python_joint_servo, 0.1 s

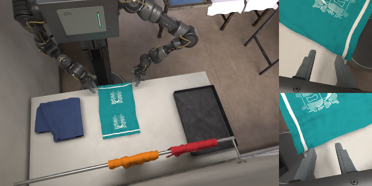R joints -18 9 -35 120 -12 -73 -30, 278 -37 882, 29 35 -89, 94 -25 21, 38. L joints 47 61 -121 124 5 -40 26, 276 259 881, 29 -35 -89, -95 -25 -21, 38. Torso joints 926. Base. Camera 865 91 2089, -38 14 -91, 20 98 7
right.servo_j([-0.316, 0.164, -0.615, 2.090, -0.213, -1.277, -0.518])
right.gripper.move(0.038)
left.servo_j([0.819, 1.061, -2.118, 2.171, 0.094, -0.693, 0.458])
left.gripper.move(0.038)
torso.move(0.926)
base.move(0.000, 0.000, 0.000)

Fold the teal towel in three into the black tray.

right.servo_j([-0.191, 0.231, -0.784, 2.077, -0.099, -1.353, -0.543])
left.servo_j([0.871, 1.023, -2.118, 2.189, 0.000, -0.784, 0.445])
